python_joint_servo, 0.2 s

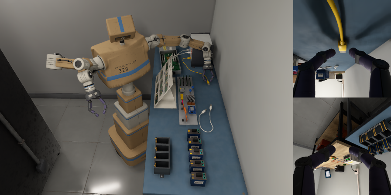R joints -12 126 36 116 -67 12 57, 432 -416 325, 56 -5 -83, 9 100 0, 25, tips 0 -21 146, 0 21 146. L joints 46 74 -54 43 -60 38 -65, 397 608 26, 55 -39 -74, 57 82 0, 25, tips 0 21 146, 0 -21 146. Torso joints 543. Base. Camera 1309 -630 1248, -61 38 -69, 58 82 -6
right.servo_j([-0.211, 2.196, 0.623, 2.022, -1.169, 0.210, 0.993])
right.gripper.move(0.025)
right.move_thumb(0.000, -0.021, 0.146)
right.move_index(0.000, 0.021, 0.146)
left.servo_j([0.798, 1.296, -0.945, 0.747, -1.045, 0.656, -1.132])
left.gripper.move(0.025)
left.move_thumb(0.000, 0.021, 0.146)
left.move_index(0.000, -0.021, 0.146)
torso.move(0.543)
base.move(0.000, 0.000, 0.000)

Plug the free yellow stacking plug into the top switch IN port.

right.servo_j([-0.210, 2.195, 0.623, 2.023, -1.169, 0.209, 0.994])
right.move_index(0.000, 0.021, 0.147)
left.servo_j([0.791, 1.278, -0.956, 0.725, -1.025, 0.664, -1.137])
left.move_thumb(0.000, 0.022, 0.146)
left.move_index(0.000, -0.021, 0.147)
